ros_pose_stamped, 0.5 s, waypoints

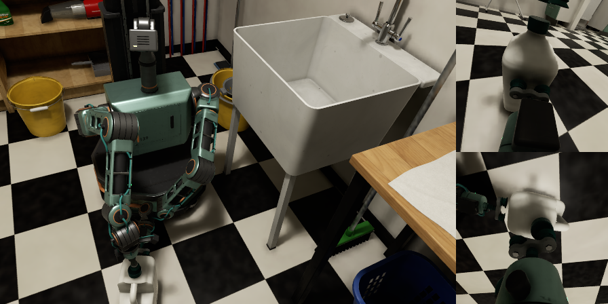R 565 -238 314, -3 2 -100, 100 8 -3, 40. L 484 -200 190, 88 -46 -15, -46 -89 -1, 40. Camera 1216 -289 1481, -62 36 -70, 43 90 9
right_pose: {position: {x: 0.5648, y: -0.2385, z: 0.3141}, orientation: {x: -0.679, y: -0.734, z: 0.005, w: 0.018}}
right_gripper: {position: 0.0400}
left_pose: {position: {x: 0.4836, y: -0.2004, z: 0.1902}, orientation: {x: 0.736, y: -0.183, z: 0.633, w: 0.152}}
left_gripper: {position: 0.0400}

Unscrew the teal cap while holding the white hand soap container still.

right_pose: {position: {x: 0.5626, y: -0.2373, z: 0.3123}, orientation: {x: -0.698, y: -0.716, z: 0.002, w: 0.001}}
left_pose: {position: {x: 0.4846, y: -0.1986, z: 0.1857}, orientation: {x: 0.719, y: -0.180, z: 0.653, w: 0.156}}
